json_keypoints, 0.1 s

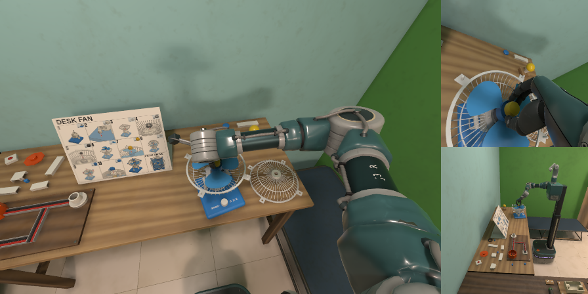R 511 -72 206, -1 1 -100, 86 -50 -1, 27, tips 15 26 124, 23 69 126, 5 67 125, -11 43 56, -22 42 51. Base. Camera 131 -18 725, 65 -12 -75, -19 -98 0
{"arm": {"points": [512.0, -73.0, 326.0, 490.9, -59.8, 206.3, 531.4, -83.3, 205.7], "thumb": [14.7, 26.1, 124.2], "index": [23.5, 68.6, 125.7], "middle": [5.3, 67.4, 124.6], "ring": [-10.5, 43.3, 55.7], "little": [-22.0, 41.7, 50.8]}, "base": [0.0, 0.0, 0.000]}

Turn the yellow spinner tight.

{"arm": {"points": [511.3, -74.6, 325.2, 485.6, -70.1, 205.5, 534.8, -74.9, 205.0], "thumb": [14.8, 25.4, 124.1], "index": [23.5, 69.7, 125.7], "middle": [5.4, 68.9, 124.5], "ring": [-10.7, 43.7, 55.4], "little": [-21.6, 41.7, 50.9]}, "base": [0.1, -0.1, 0.000]}
